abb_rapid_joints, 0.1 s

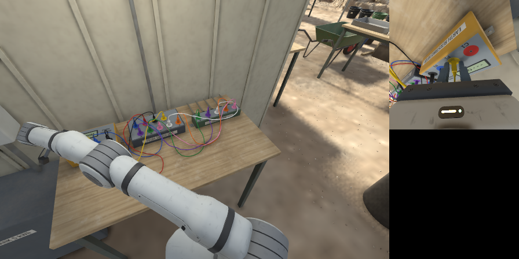R joints -59 72 34 -31 71 90, 556 608 98, 46 -18 -87, 36 93 0, 24. Torso joints 500. Base. Camera 3 142 732, 69 -7 -72, -9 -100 0
MoveAbsJ [-58.8,72.0,34.1,-30.9,71.1,89.7], vmax, fine, tool0;
g_MoveTo 23.9;
Set_torso [499.7];
Set_base [0.0,0.0,0.0];

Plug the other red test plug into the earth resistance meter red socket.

MoveAbsJ [-58.9,71.5,34.8,-31.0,71.0,89.9], vmax, fine, tool0;
